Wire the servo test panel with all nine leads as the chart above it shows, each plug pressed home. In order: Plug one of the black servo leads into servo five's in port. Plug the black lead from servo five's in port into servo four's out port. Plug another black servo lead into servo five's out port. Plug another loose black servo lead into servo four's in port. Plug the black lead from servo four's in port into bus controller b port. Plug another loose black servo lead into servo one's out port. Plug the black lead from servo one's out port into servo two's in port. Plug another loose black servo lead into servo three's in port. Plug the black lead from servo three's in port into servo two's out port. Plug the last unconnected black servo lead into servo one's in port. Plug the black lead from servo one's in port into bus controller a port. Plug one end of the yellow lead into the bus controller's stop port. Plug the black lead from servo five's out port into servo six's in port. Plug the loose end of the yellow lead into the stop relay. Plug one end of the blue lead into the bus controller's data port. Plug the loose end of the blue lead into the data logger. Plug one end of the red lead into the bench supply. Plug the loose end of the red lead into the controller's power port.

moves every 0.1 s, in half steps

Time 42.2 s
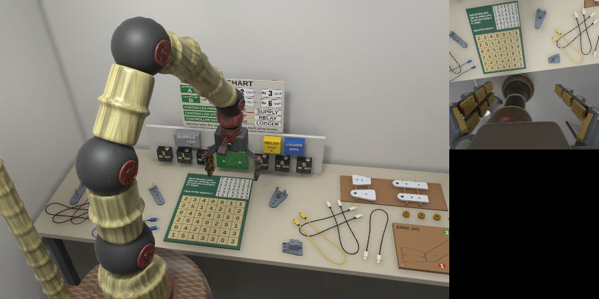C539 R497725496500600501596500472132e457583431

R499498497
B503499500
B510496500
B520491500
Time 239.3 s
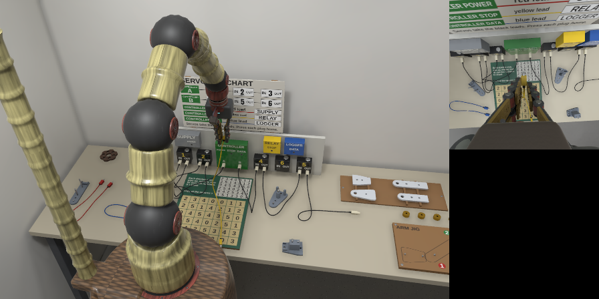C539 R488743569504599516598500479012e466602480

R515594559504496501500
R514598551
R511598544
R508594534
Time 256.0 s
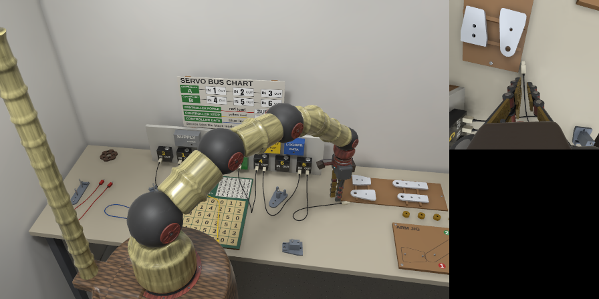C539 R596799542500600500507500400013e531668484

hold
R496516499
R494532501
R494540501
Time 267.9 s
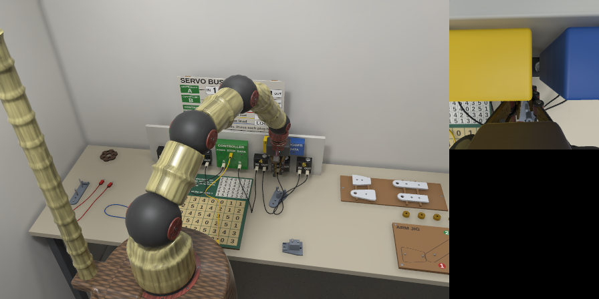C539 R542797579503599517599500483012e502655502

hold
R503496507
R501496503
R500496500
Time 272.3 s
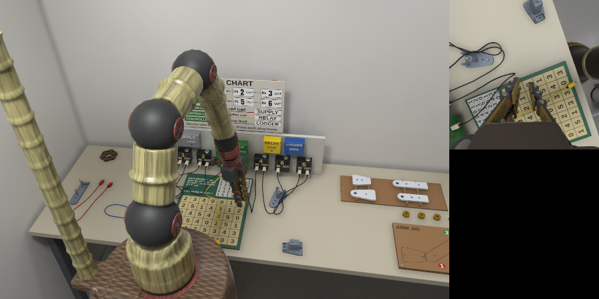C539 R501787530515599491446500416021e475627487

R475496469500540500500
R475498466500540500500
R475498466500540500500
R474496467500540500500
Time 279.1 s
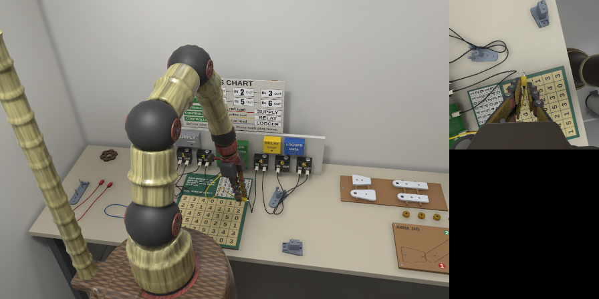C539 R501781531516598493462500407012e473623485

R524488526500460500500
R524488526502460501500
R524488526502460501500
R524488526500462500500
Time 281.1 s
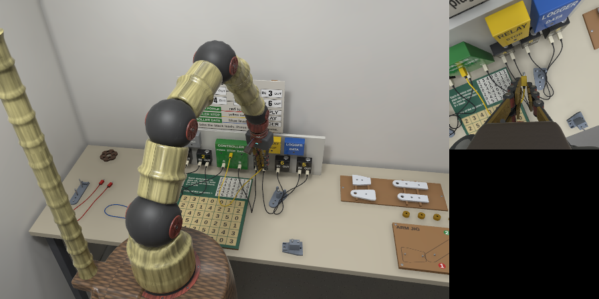C539 R525772563509598516587500451012e488623490

R527488535501460498500
R527490538500460500500
R529490542502462501500
R527494538502470501500
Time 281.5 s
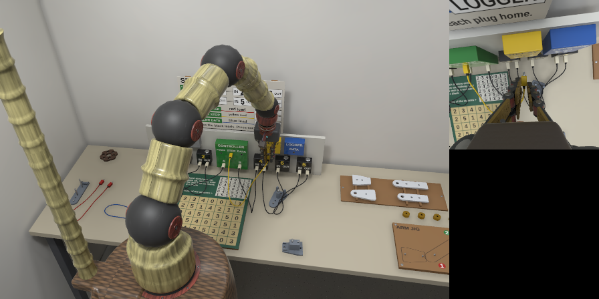C539 R532771571504598518597500476012e493627492

R521500534503484499500
R513504523
R504506515501500498500
R502502508
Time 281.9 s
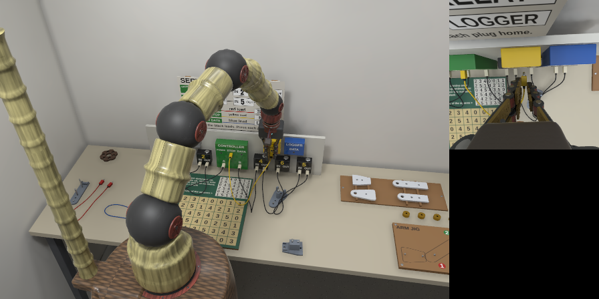C539 R534772576503598518598500480012e495632495

hold
hold
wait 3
R497496498
hold
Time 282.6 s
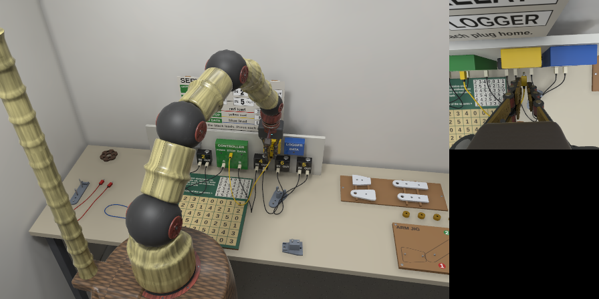C539 R534772576504598518598500480012e495632495

R497496498
hold
hold
R498498503500496500500
R499498509500494500500
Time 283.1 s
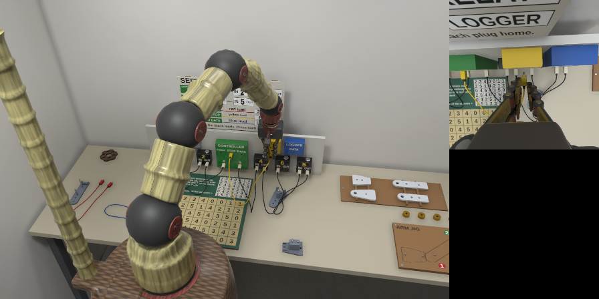C539 R534772577503598518598500481012e495633495

R501498513500494500500
R501496513
R502496511
R501496513500500500500
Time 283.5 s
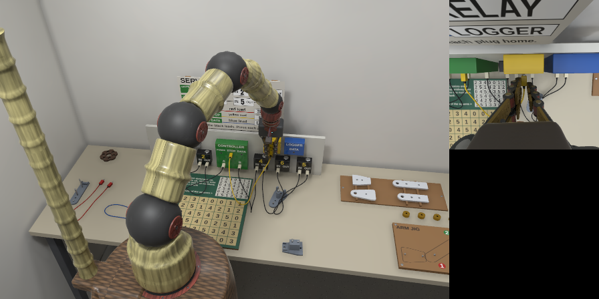C539 R534773579503598518599500484012e495634497

R501496516
R502496518
R502496518
hold
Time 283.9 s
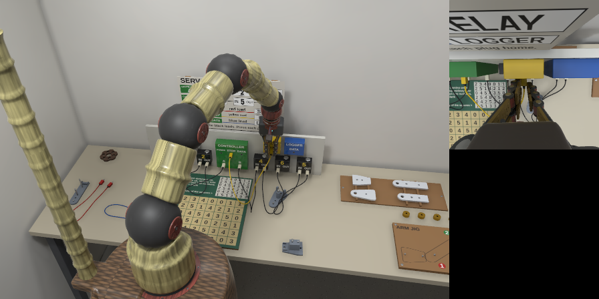C539 R535772581503599516599500484012e495637498

R500496507
R499496502
hold
R497496501
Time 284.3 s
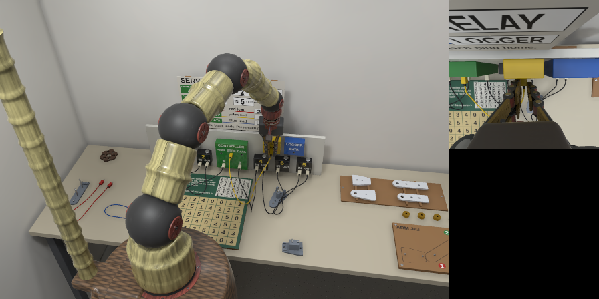C539 R535773581503598517599500484012e495636498

hold
hold
R499496502500500500514
R499496502500500500509
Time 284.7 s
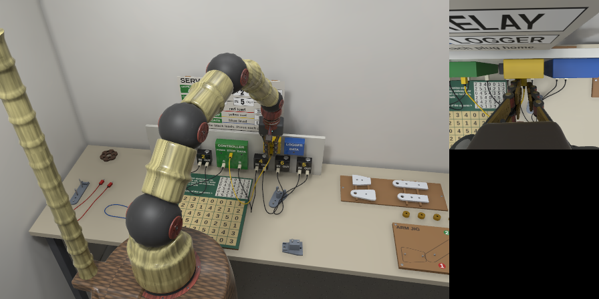C539 R535773581503599517599500484012e495636498

hold
R497496501503500499500
R498496496
hold
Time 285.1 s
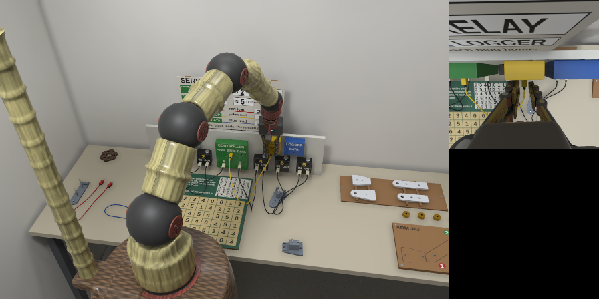C539 R535773582503598518599500484021e495636498

R492488490
R481472482
R459464472
R432470465500504500500
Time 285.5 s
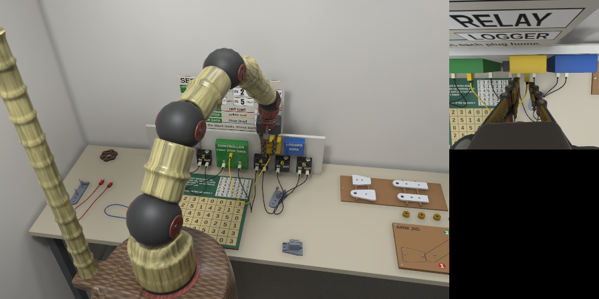C539 R531768579503598518599500483021e492630495

R409484459500514500500
R401492461500526500500
R401496464499536502500
R406498464497540501500
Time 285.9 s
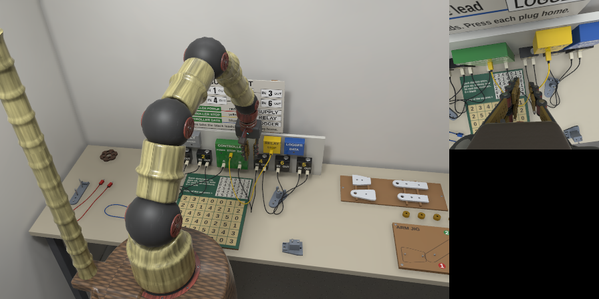C539 R514767572506598518596500471021e481621492

R413498464497540501500
R419496466500538500500
R422496468500538500500
R422496468499540502500
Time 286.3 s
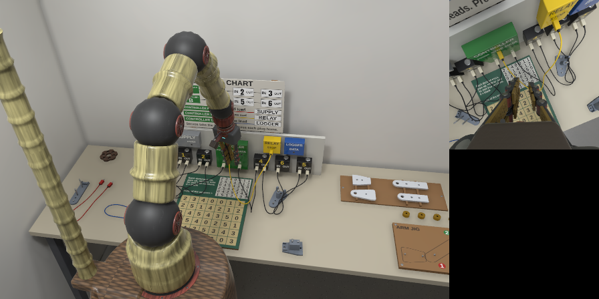C539 R494767564511598515582500442021e470616490

R425496468499540502500
R428496470499540502500
R429496469499540502500
R431498470500540500500
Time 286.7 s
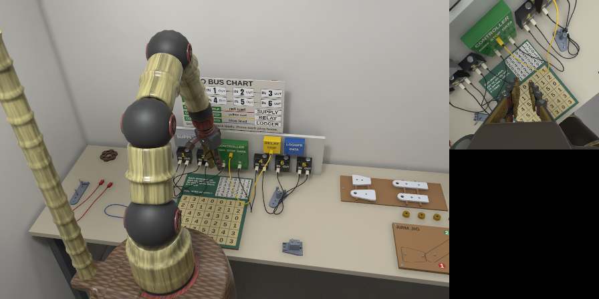C539 R478767558514598511562500422021e460614488

R430496471502540501500
R430496471501540503500
R432496472499540502500
R431498470500540500500
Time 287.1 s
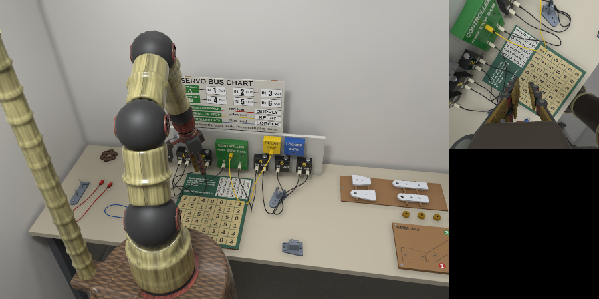C539 R463767553516598507537500407021e451613486

R430498471500540500500
R430496471501540503500
R429500469501540503500
R429504469499538502500
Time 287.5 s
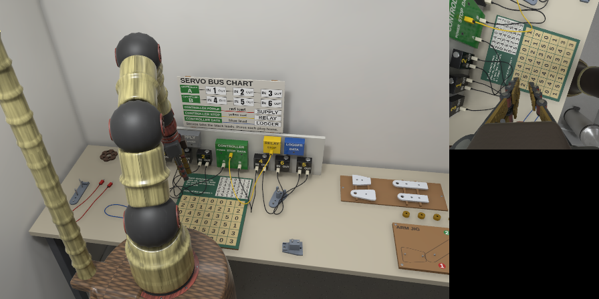C539 R450767548517598503513501401021e442613484

R428512470500538500500
R429524473500540500500
R433540471499540502500
R439554473501538503500
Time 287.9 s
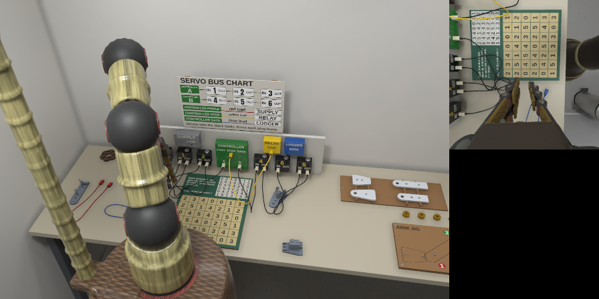C539 R433772542518598497481500402021e433617486

R444566476501538503500
R447574475502540501500
R450574478502536501500
R456568479502526501500
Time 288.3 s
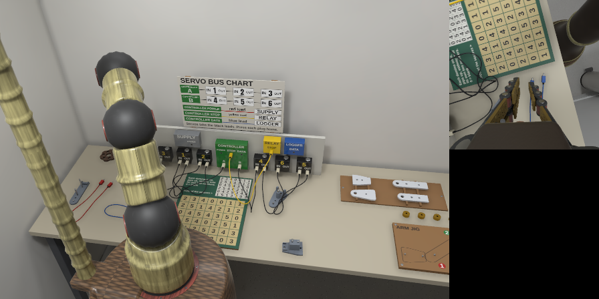C539 R421788537516598492455501411021e425629491

R464552485501516503500
R473538486
R484524491
R491514492
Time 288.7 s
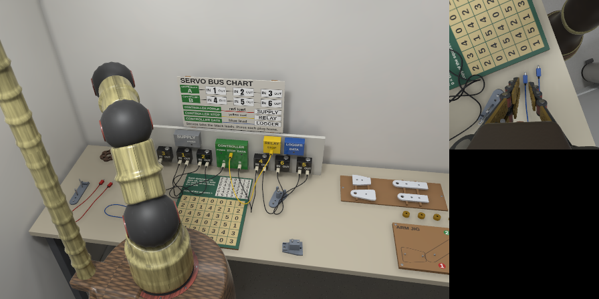C539 R415797535515598491448500414021e421636494

R496506495
hold
hold
hold
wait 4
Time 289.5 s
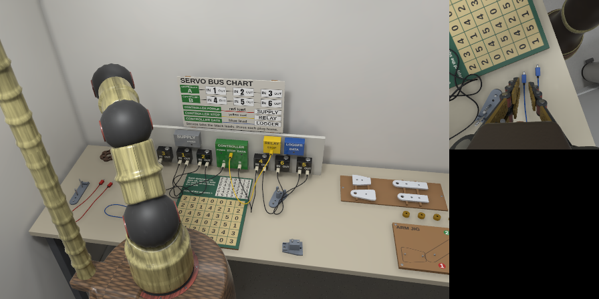C539 R414798535515599491449500414021e421637494

R501514498503504499500
R501532498503506499500
R502540497
R501530498500502500500
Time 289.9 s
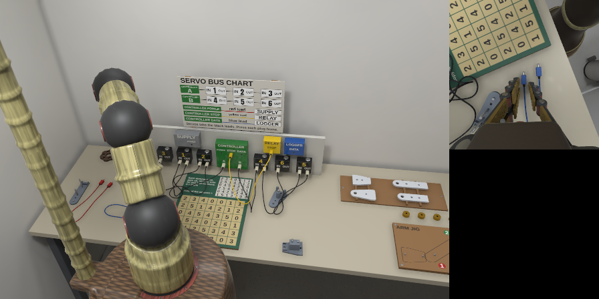C539 R414804535515599492446501416021e420642496

R501520498
R502512497
hold
hold
